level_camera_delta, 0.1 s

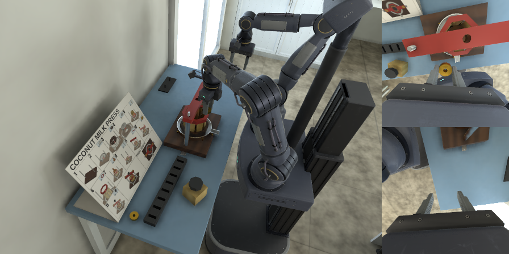R 284 750 1173, 0 100 -1, -92 0 40, 60. L 125 784 873, 0 100 0, 54 0 84, 31. Base. Camera 1005, 5 72 70, 100 -7 0

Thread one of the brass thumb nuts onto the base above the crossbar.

R500500500500500500501 L494473553500501500470 B500500500
